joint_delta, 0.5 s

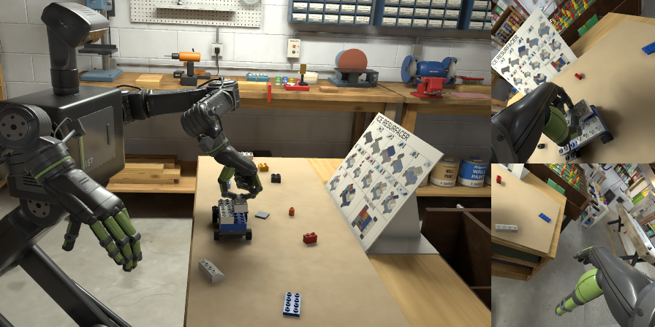R joints 95 100 -68 123 -91 79 -156, 356 -421 187, 0 0 -100, 100 0 0, 96, tips 15 -12 123, 21 106 124, 4 106 125, -13 107 122, -28 104 102. L joints 100 15 -92 104 64 -99 105, 476 5 112, 0 0 -100, -95 -32 0, 8, tips 18 -30 107, 18 -62 108, 7 -44 65, -10 -43 57, -21 -41 52. Torso joints 323. Base. Camera 710 -975 563, -21 92 -33, 97 24 5

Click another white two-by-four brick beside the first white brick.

L478513495501492521489492t500496498i501505497m500500500r500500500l500500500 B500500500
